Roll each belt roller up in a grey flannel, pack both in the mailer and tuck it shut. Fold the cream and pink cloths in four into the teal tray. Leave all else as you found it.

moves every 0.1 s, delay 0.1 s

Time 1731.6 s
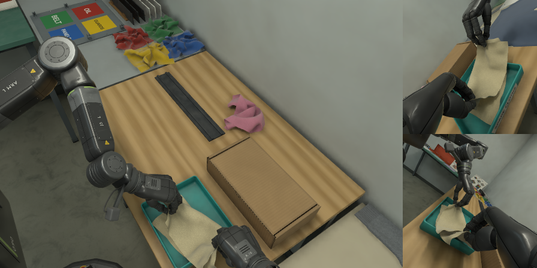C549 R512687321479591535453459578000t517546622i523556626m504550624r487548622l473549609e484671236 L477695350511599501401511494000t516458623i520443626m505445625r488450622l473449609e413618413

L496508497e505505495
L497508497500499499500e504505498
L497508497499500498500
L496508497
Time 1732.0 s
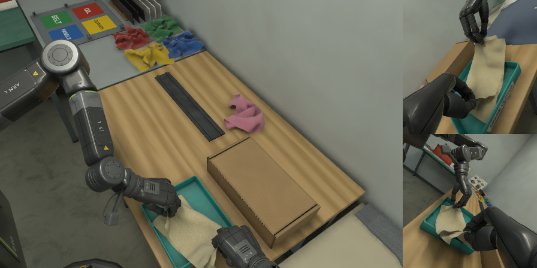C549 R512687321479591535453459578000t517546622i523556626m504550624r487548622l473549609e484671236 L476699349512599501401512493000t516458623i520443626m505445625r488450622l473449609e415621412

L496507498500499498500
L497507498
L498507498500499498500
L498507498
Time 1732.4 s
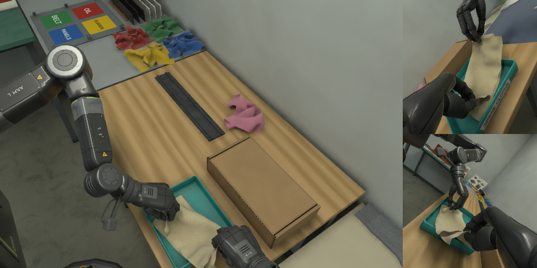C549 R512687321479591535453459578000t517546622i523556626m504550624r487548622l473549609e484671236 L476702347515599501401515493000t516458623i520443626m505445625r488450622l473449609e416624412

L497507498500499498500
L498505499t503473486
L498503499t502480490i500515494m500506497r500498500l500498500
Lt500495498i501506498m500501500r500494500l499494500
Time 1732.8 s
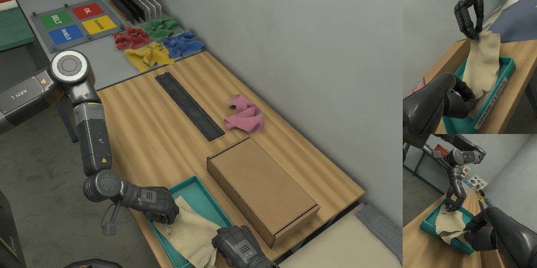C549 R512687321479591535453459578000t517546622i523556626m504550624r487548622l473549609e484671236 L475705347517599501402517491000t516458623i520443626m505445625r488450622l473449609e417627411

L498499500t499505501i501499500m499497501r500493500l500494500
Lt499507501m499496500r500493500l500494500
Lt498507501i500498500l500495500
L499499501t499504501
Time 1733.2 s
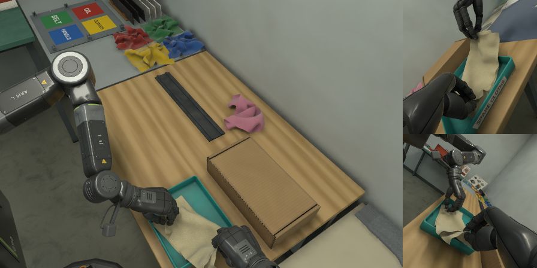C549 R512687321479591535453459578000t517546622i523556626m504550624r487548622l473549609e484671236 L475705347517599501402517491005t515463624i521443626m504442625r488443622l473442609e417627411

Lt500501500
Lt500501500i500498500m500498500r500497500l500498500
hold
L498499500t500502500i500497500m500498500r500497500l500497500
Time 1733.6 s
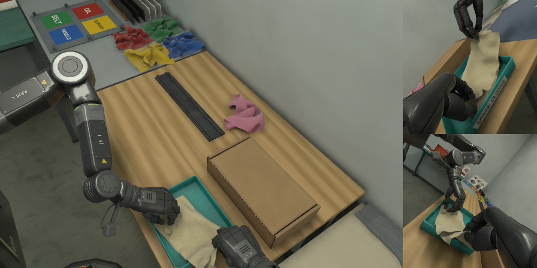C549 R512687321479591535453459578000t517546622i523556626m504550624r487548622l473549609e484671236 L475705347517599501402517491010t515466624i521441625m504440625r488440622l472438609e417627412

Lt500503500i500497500m500498500r500498500l500497500
hold
Lr500499500
hold
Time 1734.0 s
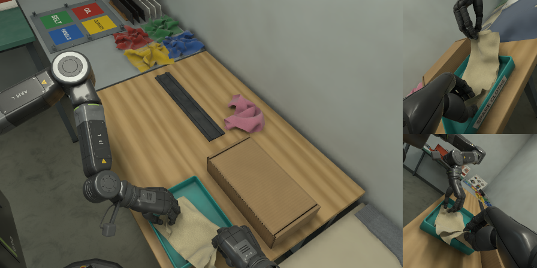C549 R512687321479591535453459578000t517546622i523556626m504550624r487548622l473549609e484671236 L475705347517599501402517491016t515469624i521438625m503438625r487437622l472435609e417628412

hold
L498496500r500499500
L498494500501500499500t500501500i500499500m501499500l500499500
L498491501e500491498
L498490500i500499500m500498500r500499500l500499500
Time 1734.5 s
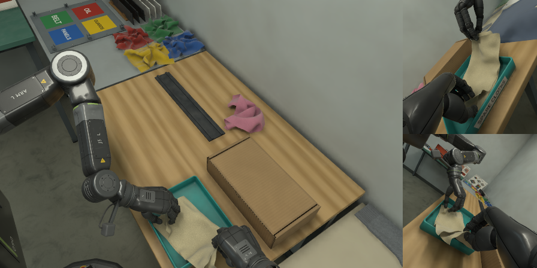C549 R512687321479591535453459578000t517546622i523556626m504550624r487548622l473549609e484671236 L475703347517598502402518492017t515469624i521437625m504437625r487437622l472434609e417626411

L498488500t500501500
L498487501i500499500r500499500l500499500
L498487501
L498486502t500501500i500498500m500499500r500499500l500499500
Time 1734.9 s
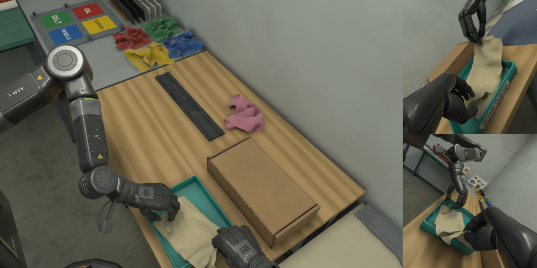C549 R512687321479591535453459578000t517546622i523556626m504550624r487548622l473549609e484671236 L474699347517598502402517492019t515470624i521436625m504436625r487436622l473433609e416622412

L497484504500501500500i500499500r500499500l500499500
L496483507500503500500t500502500i500499500m500499500r500498500l500498500
L494481512500505499500l500499500e483484512
L492479517500507500500t501502500i500498500m500498500l500498500
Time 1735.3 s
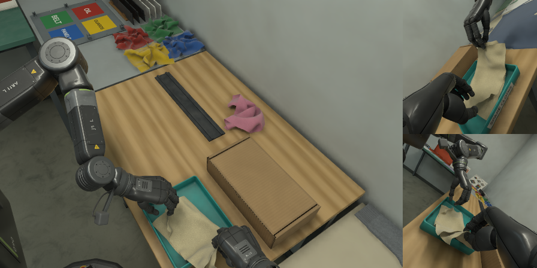C549 R512687321479591535453459578000t517546622i523556626m504550624r487548622l473549609e484671236 L473692350518598501402518496022t514472624i521435625m504435625r487434622l473432609e411617415

L491478521500509500500r500499500l500499500
L490480523500511500500t500501500r500499500l500499500
L490482524500511500500t500501500r500499500l500499500
L490484524500511500500t500502500i500499500m500499500r500498500l500498500e465486517
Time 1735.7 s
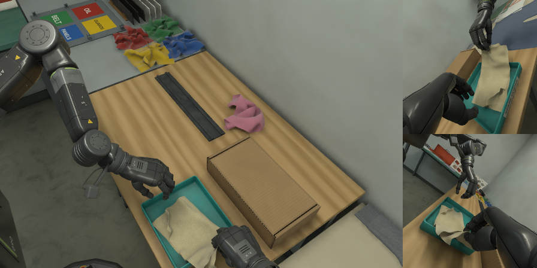C549 R512687321479591535453459578000t517546622i523556626m504550624r487548622l473549609e484671236 L470684359518598499402518510025t515473624i521433626m504433625r487433622l473431609e397611424

L491487526500511499500
L491489528499512499500t500502500i500498500m500498500r500498500l500498500
L492491533499514499500
L493492536499514498500t500502500i500498500m500498500r500498500l500498500
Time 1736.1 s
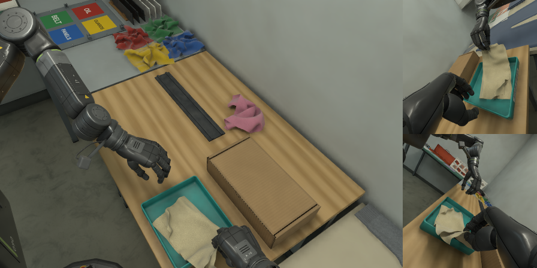C549 R512687321479591535453459578000t517546622i523556626m504550624r487548622l473549609e484671236 L466680370518598495406519527029t515475624i521431626m504431625r487430622l473428609e382607430

L494493532499512497500e471492506
L495494525499510497500e479497505
L497496522500509498500t500502500i500498500m500498500r500499500l500499500e483505507
L498496521500508498500e484516511
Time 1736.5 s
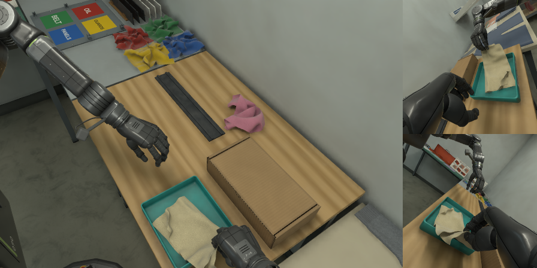C549 R512687321479591535453459578000t517546622i523556626m504550624r487548622l473549609e484671236 L465677382521597491412523541032t515477624i521430626m504430625r487429622l473427609e372605433

L497497518499507498500t500501500e483524514
L497497511499505499500
hold
hold
